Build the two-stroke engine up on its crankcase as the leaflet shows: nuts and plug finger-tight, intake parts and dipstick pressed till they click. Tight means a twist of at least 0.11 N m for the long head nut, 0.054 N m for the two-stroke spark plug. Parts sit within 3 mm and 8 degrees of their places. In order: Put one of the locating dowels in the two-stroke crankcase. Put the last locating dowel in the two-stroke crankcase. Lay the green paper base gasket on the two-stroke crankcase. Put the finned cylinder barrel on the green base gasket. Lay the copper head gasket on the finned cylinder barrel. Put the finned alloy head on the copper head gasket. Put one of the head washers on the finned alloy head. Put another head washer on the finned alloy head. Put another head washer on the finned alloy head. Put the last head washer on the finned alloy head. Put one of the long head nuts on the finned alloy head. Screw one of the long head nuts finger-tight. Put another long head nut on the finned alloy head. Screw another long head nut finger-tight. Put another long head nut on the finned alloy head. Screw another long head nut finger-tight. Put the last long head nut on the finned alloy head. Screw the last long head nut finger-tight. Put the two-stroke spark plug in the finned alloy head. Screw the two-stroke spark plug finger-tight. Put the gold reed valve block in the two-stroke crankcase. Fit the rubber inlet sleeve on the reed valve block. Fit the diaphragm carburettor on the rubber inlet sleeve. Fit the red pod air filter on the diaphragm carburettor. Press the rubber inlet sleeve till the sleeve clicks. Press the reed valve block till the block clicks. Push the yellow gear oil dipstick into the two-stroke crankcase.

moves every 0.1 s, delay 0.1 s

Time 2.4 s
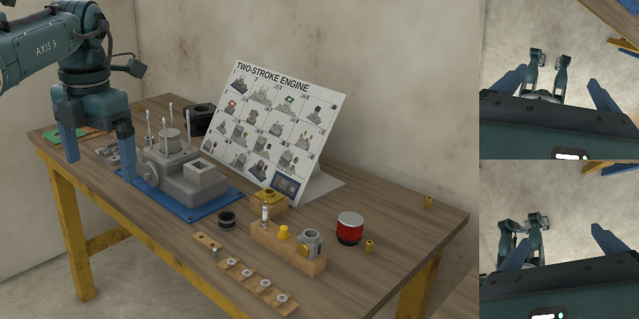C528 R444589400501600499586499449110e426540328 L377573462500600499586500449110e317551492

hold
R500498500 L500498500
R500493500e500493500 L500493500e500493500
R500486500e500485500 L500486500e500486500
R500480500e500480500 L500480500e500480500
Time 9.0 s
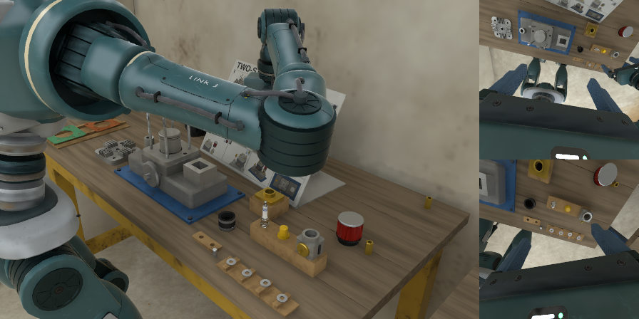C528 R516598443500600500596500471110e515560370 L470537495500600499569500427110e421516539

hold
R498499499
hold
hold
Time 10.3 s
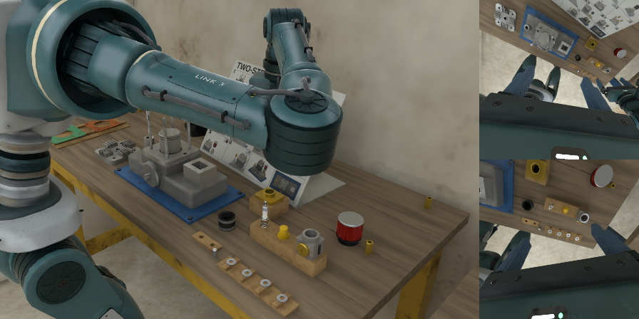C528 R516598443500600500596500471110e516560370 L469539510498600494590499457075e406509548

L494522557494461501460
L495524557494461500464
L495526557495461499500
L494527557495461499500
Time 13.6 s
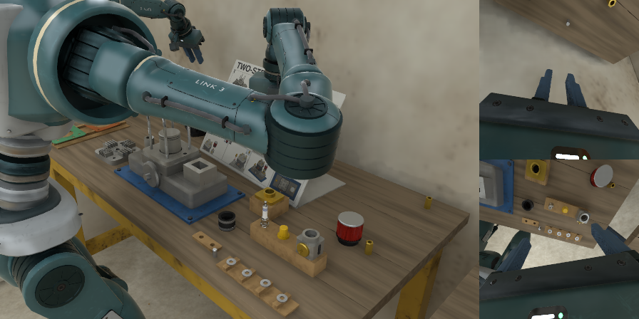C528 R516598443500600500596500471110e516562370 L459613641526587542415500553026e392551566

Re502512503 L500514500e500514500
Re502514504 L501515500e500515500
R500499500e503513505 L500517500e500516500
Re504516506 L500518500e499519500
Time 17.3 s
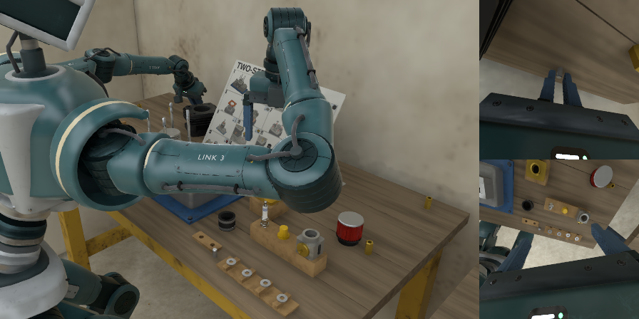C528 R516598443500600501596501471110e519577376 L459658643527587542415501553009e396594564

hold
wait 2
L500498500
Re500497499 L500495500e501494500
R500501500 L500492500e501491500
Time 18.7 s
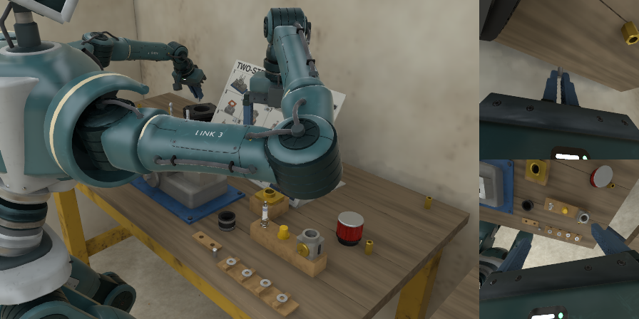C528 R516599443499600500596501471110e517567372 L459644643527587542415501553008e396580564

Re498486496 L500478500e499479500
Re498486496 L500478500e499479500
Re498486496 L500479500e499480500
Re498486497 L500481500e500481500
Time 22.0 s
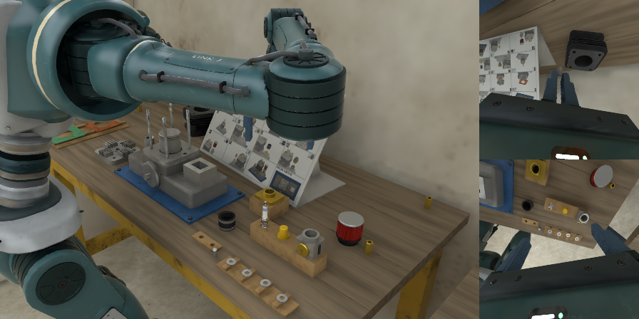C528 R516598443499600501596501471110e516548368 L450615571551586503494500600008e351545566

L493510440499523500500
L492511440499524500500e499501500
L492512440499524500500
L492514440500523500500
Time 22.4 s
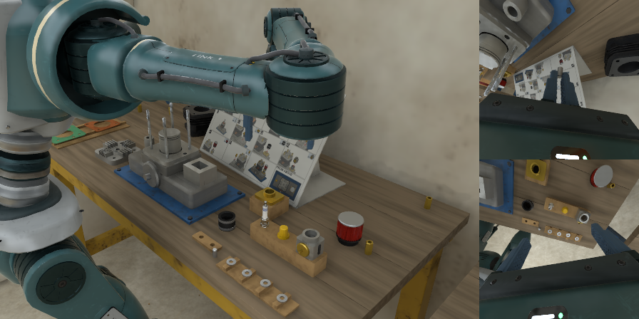C528 R516598443499600501596501471110e516547368 L447619548550586487525500597008e351546566

L492518445500521501500
L494519452500519500500
L496518465499514500500
L497516479499508500500
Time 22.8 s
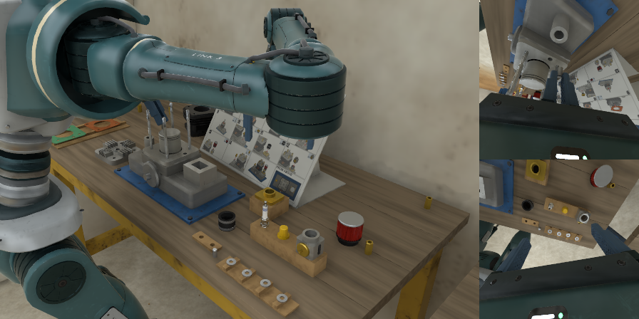C528 R516598443499600501596501471110e516547368 L445628527543586474551501586008e357550568

L498511491
L500505497500501500500
hold
hold
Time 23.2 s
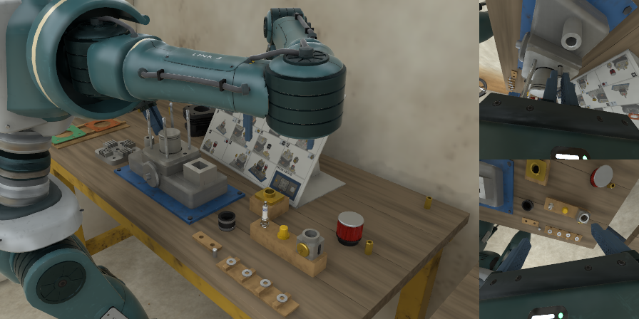C528 R516598443499600501596501471110e516547368 L445630525543586473553501585008e359551568

hold
L503502498e507498501
L506505495
L506505496501499500500
L502505499
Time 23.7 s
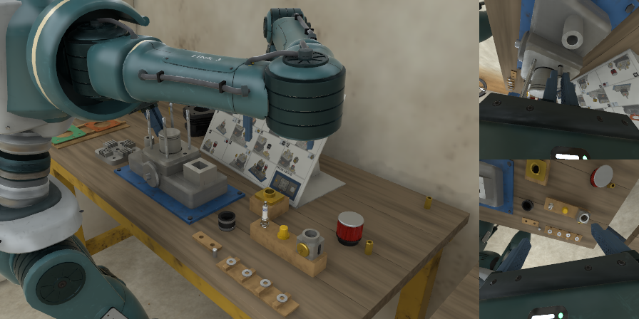C528 R517598443499600501596501471110e516548368 L446631524543586473553501585008e362551568

L500506500500500500500
L500507500
L500507500
L499506500
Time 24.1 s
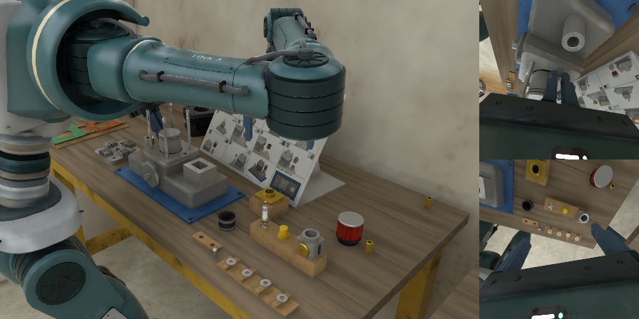C528 R516598443499600501596501471110e516548368 L447634524543586473552500585008e363553568

hold
L500501500
L500501500
hold
L500501500500500500515
L500501500500500500506
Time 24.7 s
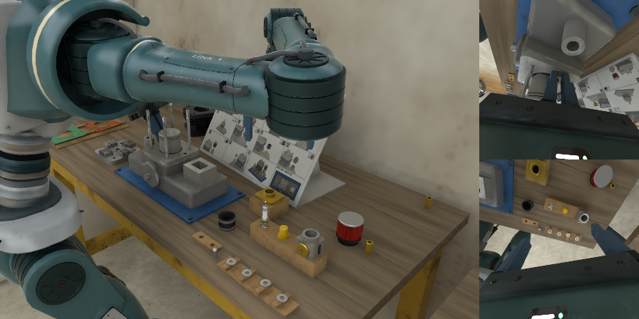C528 R516598443499600501596501471110e516548368 L446635524543586473552500585008e363553568

hold
hold
hold
hold
R493503499497497500460 L496492503
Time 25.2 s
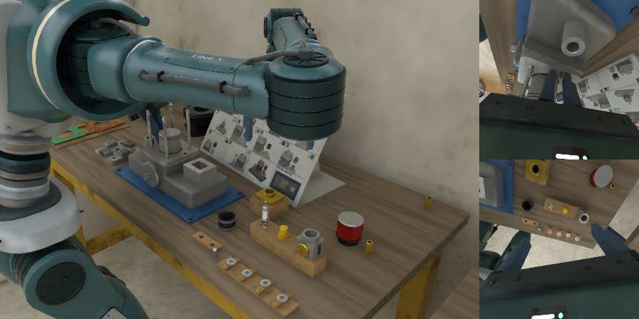C528 R516598443499600501596501471110e516548368 L446635524543586473552500585014e363553568

R486509499494493501460 L490484507
R478522498490490502460 L479482514501501502500
R473534497488488502460 L470486520502502504500
R470542497487486502460 L460492526503503505500
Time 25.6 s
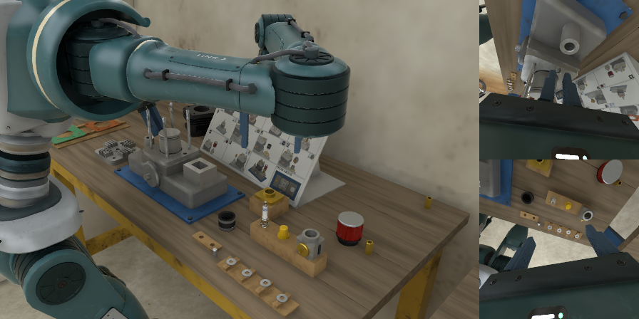C528 R508607442498599487599500484078e519550375 L438628530540588474553500585014e352549567

R469547496486486501460 L452498532504504506540e450496484
R470548496486486500460 L450503533504504506540e451501479
R470549496486486500466 L449506535505504507540
R472548495487487499500e504529544 L449509534505504507540
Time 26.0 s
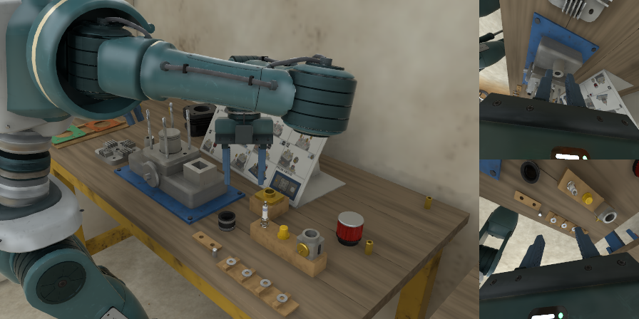C528 R495628441502594466600499505042e524560393 L417629543531592478558500581038e331549558

R473547494488487499500e500528543 L449509535506504507540
R477543494490489499500 L449511535506505507540
R483537494493492499500 L449513535506505507540
R490526494496495499500 L450514534506504507540
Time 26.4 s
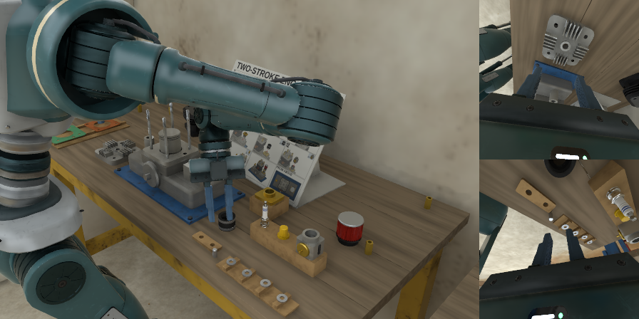C528 R486646438510588453598500521026e523572409 L395633558521596483563500577074e317551548

R495517495498497499500 L450515535506504507536
R498508498 L450516534506504507500
L450518534507504507500
L451520533507504507500
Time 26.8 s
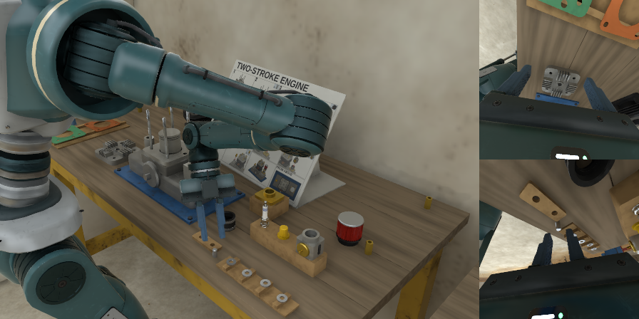C528 R484651437513587452597499524026e522575410 L375639570512599490567500574105e311551541

L453522532506504507500e497502495
L458523528505504506500e500502500
L466523524505503504500e504498506
L477521515504502503500e507496509
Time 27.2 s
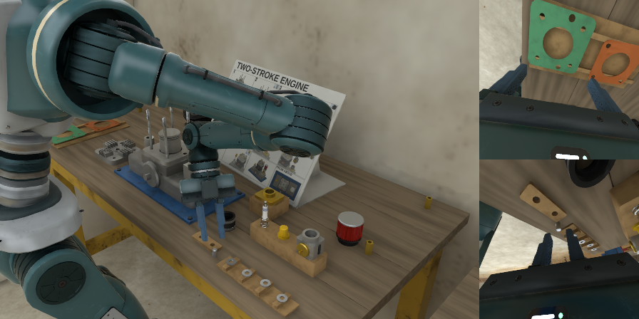C528 R484651437513587452597499524026e522575410 L356648583502600497572500570110e311551542

L488516508
L497509503
L499503501
hold
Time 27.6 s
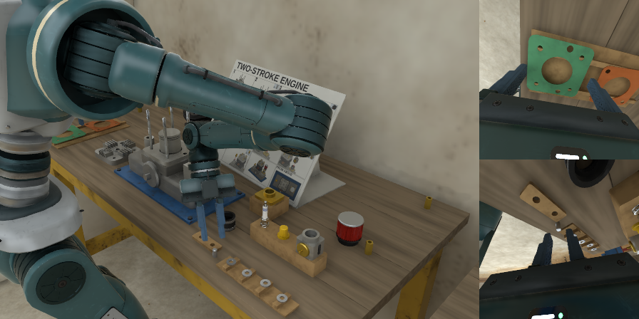C528 R484651437513587452597499524026e522575410 L351654586501600500573500569110e313551544

hold
R501505497
R501511494
R501513492
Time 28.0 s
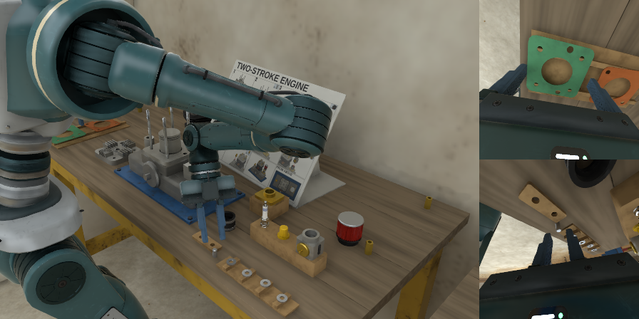C528 R485653436512587452597499524026e521576409 L351654586501600500573500569110e313551544

R502511493
R502507496
R501504499
hold
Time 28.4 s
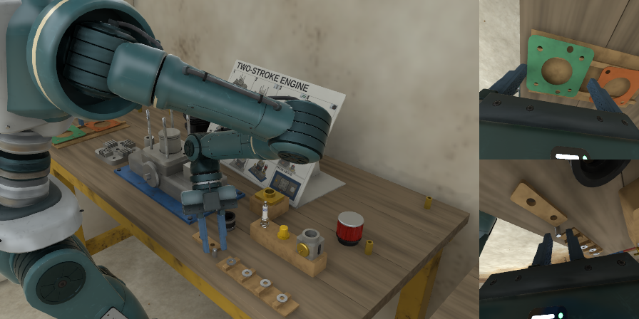C528 R485656434512587452597499524026e521577408 L351654586501600500573500569110e313551544

hold
R499500500500500500474
hold
hold
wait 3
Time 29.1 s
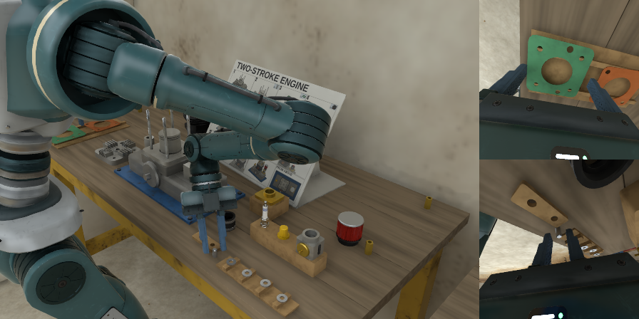C528 R485657434513587452597499524024e521577408 L351654586501600500573500569110e313551544

hold
hold
hold
hold
R501490500
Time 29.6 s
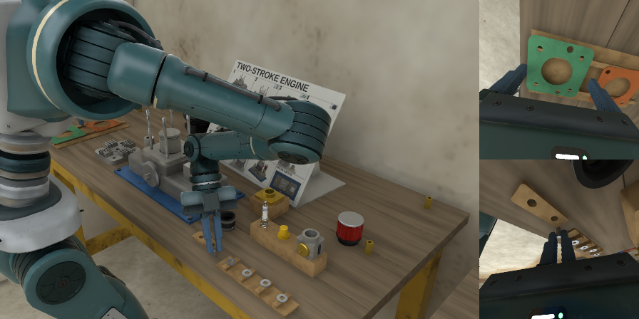C528 R485656434513587452597499524009e521577408 L351654586501600500573500569110e313551544

R500480501500499500500
R498473507500491500500
R496472514499481500500e503489523
R494475521499471500500
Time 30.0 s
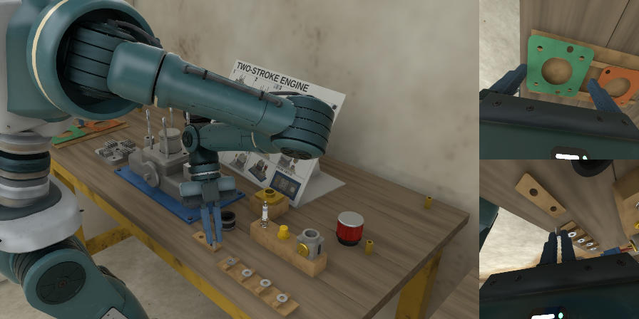C528 R484648436517587453595499533009e522573412 L351654586501600500573500569110e313551544

R492479526500464500500e498491541
R491482528500461500500e495482550
R491484529500460499500e493479550
R492486529500461500500
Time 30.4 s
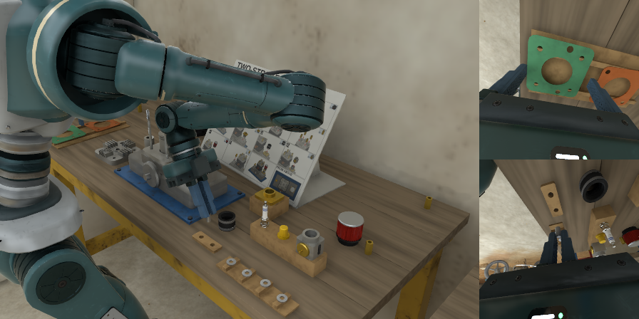C528 R481638448541587471559499581009e520566431 L351654586501600500573500569110e313551544

R491487529500461500500
R491488528500462500500
R491489528500461500500
R492489529501461500500
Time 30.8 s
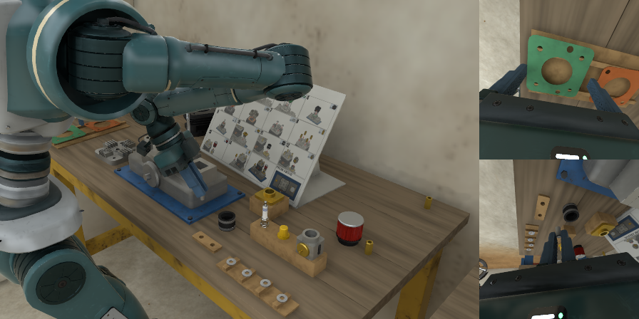C528 R477633459550586494512500599009e517559443 L351654586501600500573500569110e313551544

R492490529501460500500
R491491528500460500500e501477504
R491492528500461500500e502477499
R492492529500461500500
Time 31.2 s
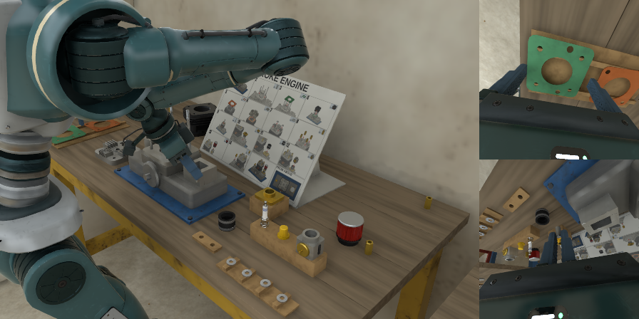C528 R474629471545586523455499589009e516550446 L351654586501600500573500569110e313551544

R491493529500460501500
R491494528500460501500
R492494528500461500500
R492495528500461500500e506481482
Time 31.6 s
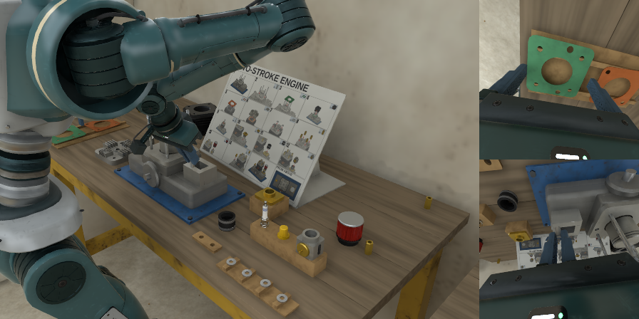C528 R470626484524587544413499549009e517537442 L351654586501600500573500569110e313551544

R492496528500461500500e507489480
R491498528500460501500e505490485
R491500528500461501500e497486498
R492503527501464501500e488478513
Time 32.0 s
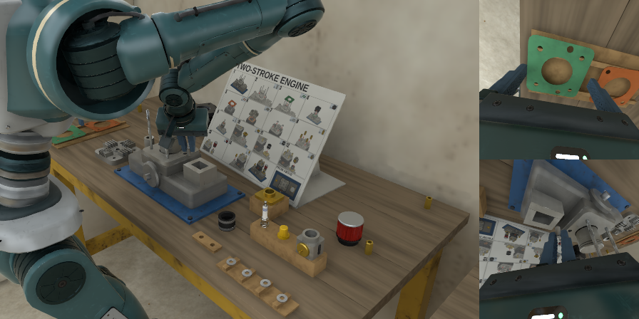C528 R466625496496587549400499493009e518531438 L351654586501600500573500569110e313551544

R493506523501469500500e480474525
R495508515500479500500e482484524
R497509508500488500500e489496516
R499507503500494500500e495501508
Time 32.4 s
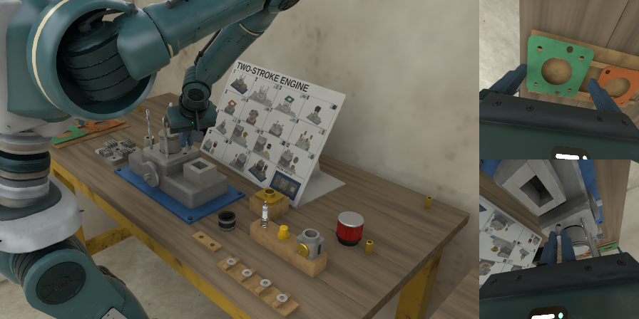C528 R464628504477587544411499455009e511524447 L351654586501600500573500569110e313551544

Re499501502
hold
hold
hold
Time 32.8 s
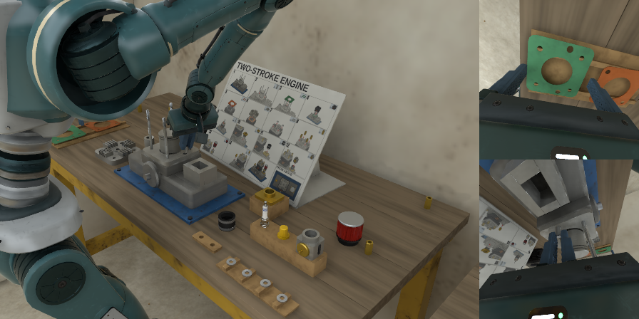C528 R464629505475587543412499452009e511525447 L351654586501600500573500569110e313551544

hold
R497501505499500500500
R495503509498501500500
R496504508
R499505503
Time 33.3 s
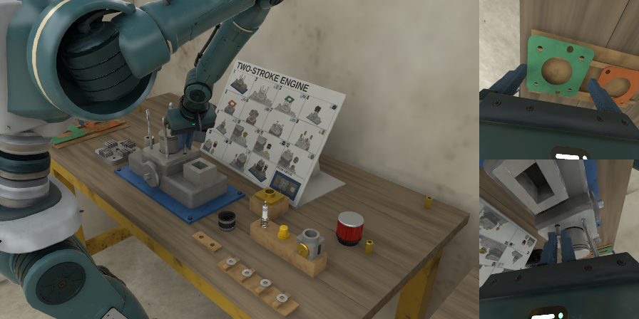C528 R462630507476587542412498452009e508524451 L351654586501600500573500569110e313551544

R500506500
R500507500
R500507500
R500507500
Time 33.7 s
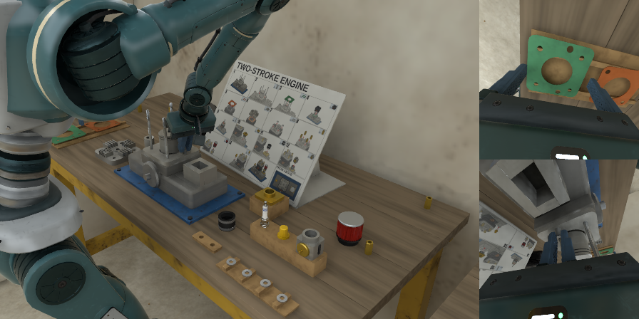C528 R462633507476587542412498453009e509527451 L351654586501600500573500569110e313551544

hold
hold
hold
R500501500500500500515
R500501500500500500506
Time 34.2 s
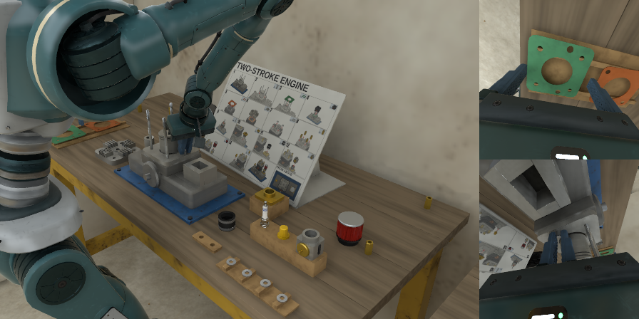C528 R462634507476587542412498453010e510529451 L351654586501600500573500569110e313551544

hold
hold
hold
hold
R502492495 L498504498504500497500
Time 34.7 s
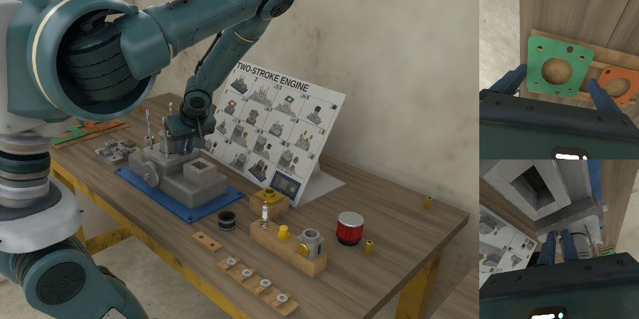C528 R462634508476587542412498453015e510529451 L351654586501600500573500569110e313551544

R506484489499501500500 L497507497507500494500
R511482477498506499500 L496509497506500495500
R514488466496512498500 L499508499503500497500
R519496454493519497500e525509458 L501506501e504497505
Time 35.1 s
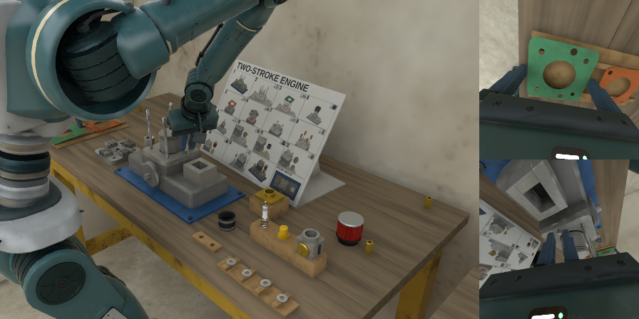C528 R466628498481589542408498461015e513522443 L350657585507599507572490568110e311550541

R521504446491524497516e532528446 L502502502
R521510442490526498500e531543438 L502501501499500502500
R521513442489527498500e523549436 L502501501
R521516443488527499500e514549434 L502501502498500502500
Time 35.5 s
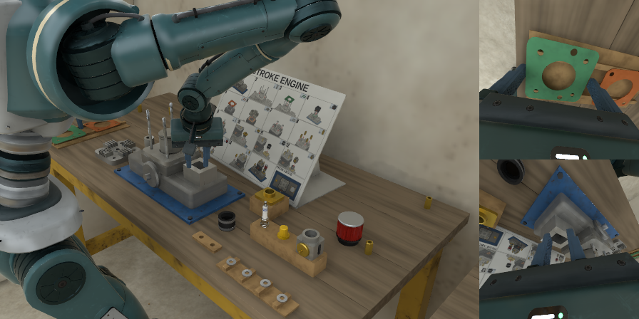C528 R475631474498595533400498497031e525538417 L351658586506600507572491568110e313550543

R520518442489527501500e504547431 L500502501498500502500e504502503
R520520443489527502500e494541429 L501501501498500502500e505500506
R520521444489527502500e486531433 L501502501498500502460
R520522445489527503500e481519439 L500501501499500502490
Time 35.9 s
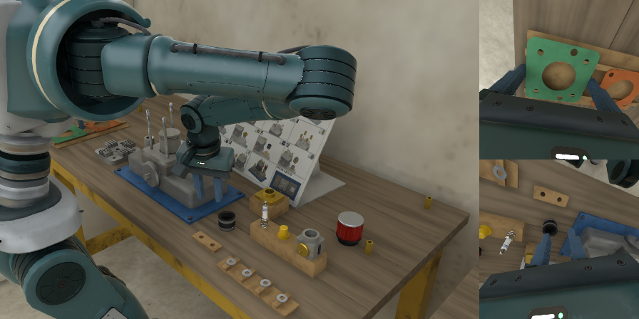C528 R485640447505599514409499542031e523555387 L352658586503600504573495568109e315550545

R519524445490527504500e479508445 L500500500500500501490
R517524451492524505500 L500500500500500500490
R514523459493520505500
R509519473495514503500
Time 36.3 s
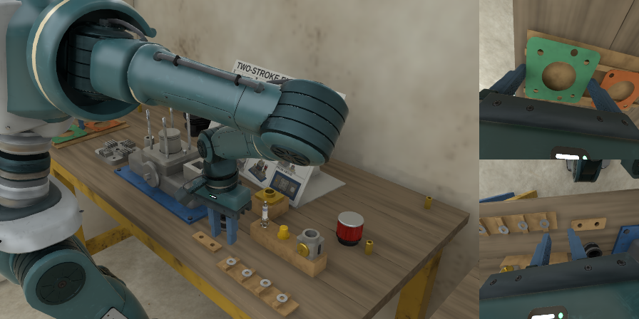C528 R491649429501600502426499568031e515557368 L351658586503600504573495569109e315550545

R505514485498508501500
R502507494
hold
hold
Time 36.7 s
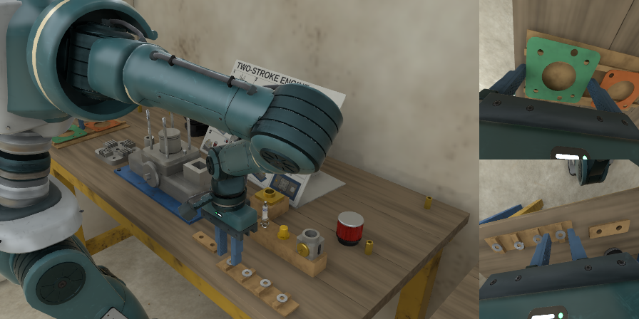C528 R492653425500600500431500573031e514557366 L351658586503600504573495569109e315550545

L501491500
L503481498
L512472491
L522467483
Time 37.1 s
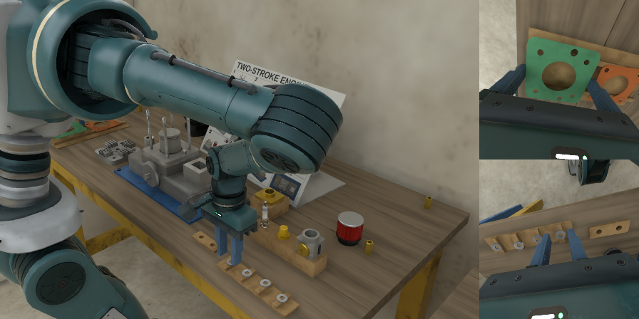C528 R492653425500600500431500573031e514557366 L355649584503600504573495568109e311549542

L530466478
L535467475499500500500
L538469473
L539471471
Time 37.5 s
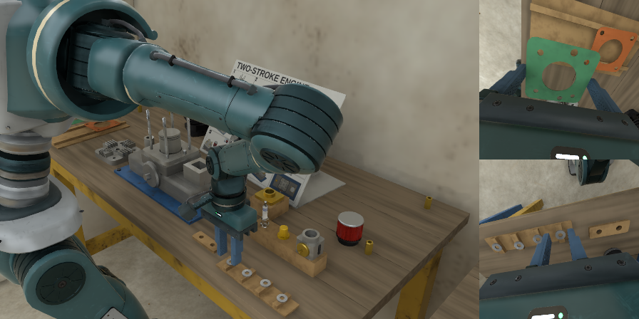C528 R492653425500600500431500573031e514557366 L368637575502600504573495569109e309548539

L540472471
L540472471
L540474471
L541475470
